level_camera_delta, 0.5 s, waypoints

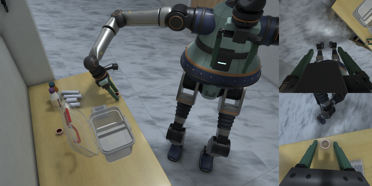R -123 767 793, 41 91 6, 15 0 -99, 52. L 266 384 519, 0 100 0, -94 0 35, 80. Camera 784, 0 69 72, 100 0 0

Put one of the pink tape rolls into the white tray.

R501500500499500500460 L500500500
